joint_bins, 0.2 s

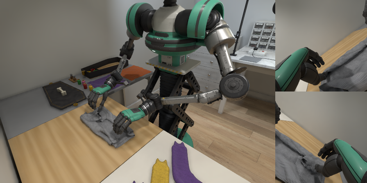R joints -9 40 -30 118 -33 -34 68, 446 -153 828, 52 10 -85, 84 11 53, 24, tips 15 27 124, 21 66 126, 4 66 126, -13 68 122, -27 69 109. L joints 34 44 -82 107 -49 -55 105, 466 65 815, 61 -15 -77, -76 14 -63, 22, tips 15 -29 124, 21 -65 125, 4 -65 125, -12 -66 122, -28 -67 109. Torso joints 304. Base. Camera 770 536 1330, -59 -64 -50, -72 70 -5

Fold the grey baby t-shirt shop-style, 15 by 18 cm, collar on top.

133 153 127 139 158 127 119 80 128 125 128 128 131 128 128 131 128 128 130 128 128 131 128 135 143 128 144 150 142 113 72 128 131 128 128 126 128 128 125 128 128 125 128 128 125 128 128 128 128 128
